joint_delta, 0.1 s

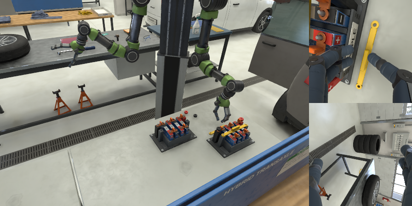R joints 61 5 126 0 -109 -1, 337 -673 389, 44 -76 -47, 24 -41 88, 126, tips 0 -75 146, 12 74 147, -12 74 147. L joints 38 -10 101 15 -110 5, 372 382 97, 39 7 -92, -63 -70 -32, 24, tips 0 21 145, 12 -20 146, -12 -20 147. Torso joints 841. Base. Camera 1377 127 911, -79 -14 -60, -20 98 3

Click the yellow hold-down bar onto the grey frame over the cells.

Ri500500500m500500500 L541538408447503395499t500500500i500500500m500500500 B500500500
